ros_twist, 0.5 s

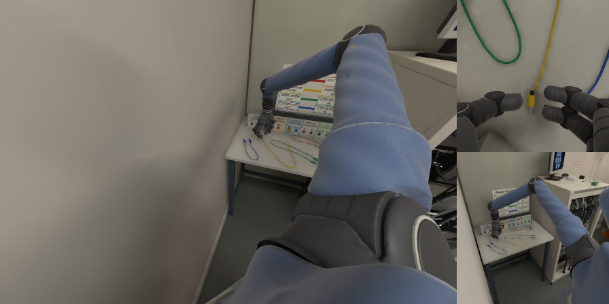R 687 -829 39, 0 0 -100, 20 98 0, 27, tips 0 -25 159, 15 24 160, -15 24 160. Base. Head -39 40. Camera 122 -63 662, 60 -47 -65, -62 -78 0

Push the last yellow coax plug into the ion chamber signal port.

twist: {linear: {x: 0.001, y: 0.002, z: -0.062}, angular: {x: 0.01, y: 0.00, z: -0.05}}
gripper: {position: 0.024}
thumb: {thumb_x: 0.000, thumb_y: 0.006, thumb_z: 0.000}
index: {index_x: 0.000, index_y: -0.005, index_z: 0.000}
middle: {middle_x: 0.000, middle_y: -0.005, middle_z: 0.000}
cmd_vel: {linear: {x: 0.000, y: 0.000}, angular: {z: 0.000}}
head: {pan: 0.00, tilt: 0.00}
